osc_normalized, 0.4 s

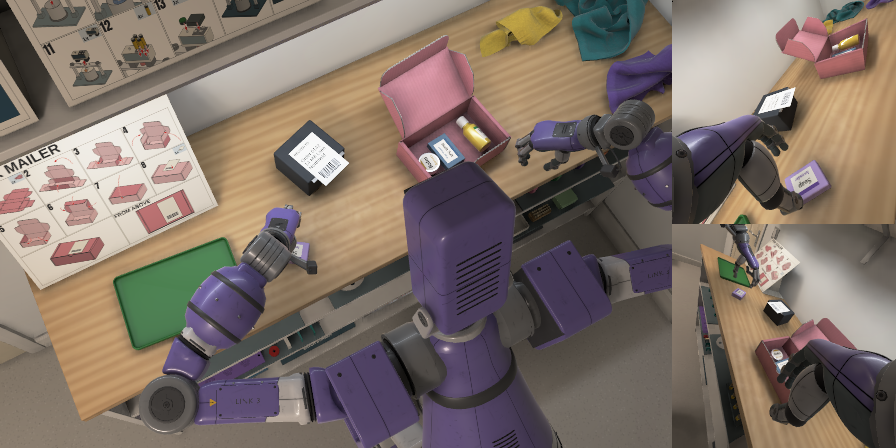R 320 -356 169, 0 0 -100, 76 65 0, 31, tips 15 24 124, 23 70 125, 6 70 125, -10 40 67. L 430 164 86, 0 0 -100, -82 57 1, 64, tips 15 -7 124, 24 -87 126, 6 -86 125, -10 -40 66. Base. Camera -16 302 1367, 32 -18 -93, -46 -89 1

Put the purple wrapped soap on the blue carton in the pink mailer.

[0.000, 0.000, 0.000, 0.000, 0.000, 0.000, 0.35, 0.000, 0.000, 0.000, 0.000, 0.000, 0.000, 0.000, 0.000, 0.000, 0.000, 0.000, 0.000, 0.000, 0.007, -0.253, -0.002, 0.000, 0.013, -0.34, 0.000, 0.000, 0.000, 0.000, 0.000, 0.000, 0.000, 0.000, 0.000, 0.000, 0.000, 0.000, 0.000, 0.000, 0.000]
